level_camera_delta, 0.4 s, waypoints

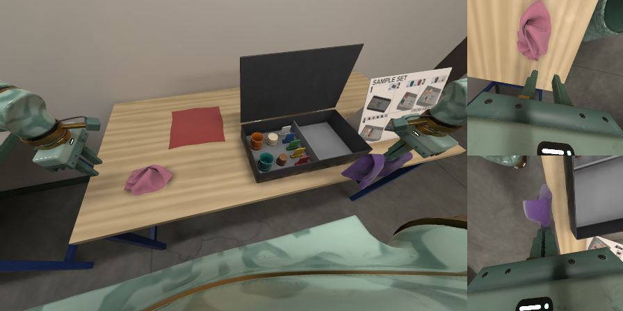R 483 394 275, 1 100 0, -22 0 98, 4. L -400 384 230, 0 100 0, 21 0 -98, 30. Base. Head -14 55. Camera 605, 0 82 57, 100 0 0

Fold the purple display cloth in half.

R500501502500500500496 L500501502500500500500 B534491499
